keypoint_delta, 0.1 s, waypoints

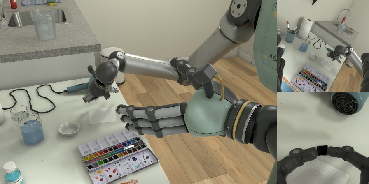R -187 581 944, -31 78 55, 76 -14 63, 13, tips 0 -17 129, 23 96 134, 0 14 131, -23 96 134. L 30 230 398, -73 7 68, 61 -37 70, 126, tips 0 76 145, 23 -74 147, 0 -74 147, -23 -74 147. Camera 630, 0 51 86, 100 0 0

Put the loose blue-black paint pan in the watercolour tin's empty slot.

R512498483487499486474500487t500502499i500500500m500498499r500500500 L500500500
